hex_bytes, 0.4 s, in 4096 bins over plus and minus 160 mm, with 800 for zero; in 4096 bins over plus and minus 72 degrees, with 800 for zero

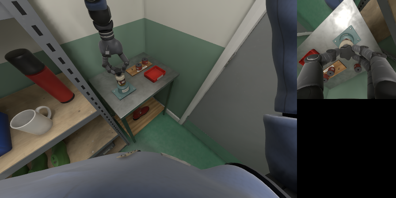R -182 380 480, 0 100 0, -100 0 -3, 33, tips 0 -29 176, 15 25 177, -15 28 177. Base. Camera 1397, 0 82 58, 100 0 0

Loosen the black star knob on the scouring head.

7F48057FF806803339E308008147F98007F17F88007F27FF800800800
